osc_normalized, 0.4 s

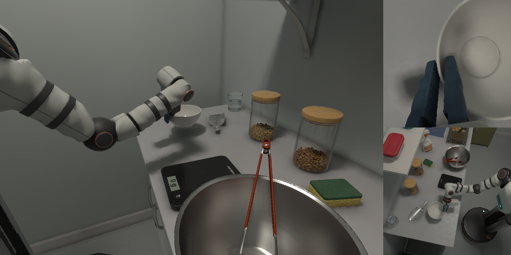R 525 -15 87, 23 50 -84, 97 -1 25, 12. Camera 159 -681 390, 52 74 -42, 81 -59 -3

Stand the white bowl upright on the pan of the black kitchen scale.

[-0.122, -0.411, 0.023, 0.004, -0.003, -0.469, 1.00]
